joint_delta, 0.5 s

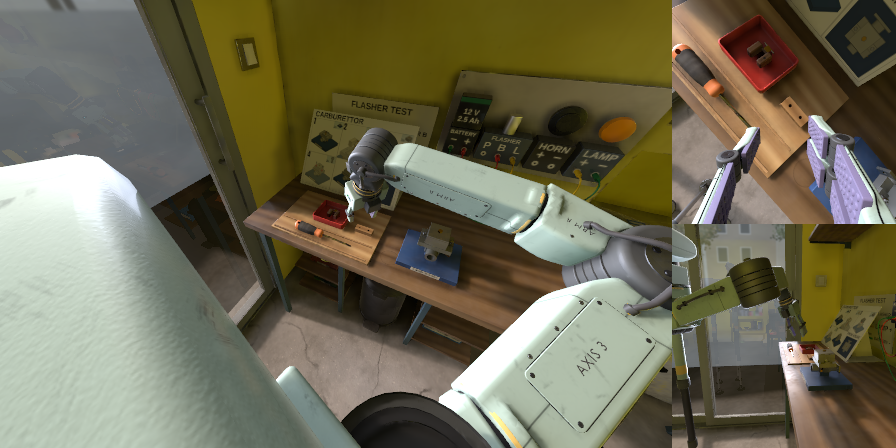R joints 22 103 -77 120 -93 82 35, 606 329 946, 32 28 -91, 89 -42 18, 50. Torso joints 621. Base. Camera 216 56 1354, 52 50 -69, 69 -73 0

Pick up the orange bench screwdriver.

R251511447252626583217500 B500500500
